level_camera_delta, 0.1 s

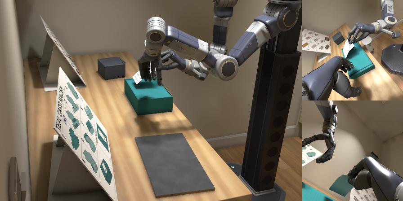R 33 541 1505, -92 28 -28, -26 -96 -9, 0, tips 15 39 124, 23 50 126, 6 51 125, -10 42 58, -21 41 53. L 32 538 1333, 15 98 -10, 32 -14 -94, 62, tips 15 -8 124, 21 -85 126, 4 -86 125, -12 -86 122, -26 -84 111. Base. Camera 1544, 1 43 90, 100 -3 0

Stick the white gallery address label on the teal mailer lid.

R500501500t501506498i500496499m500498499r500499500l501499501 L500500501500500500501t500500500m500499500r500500500l499496498 B500500500
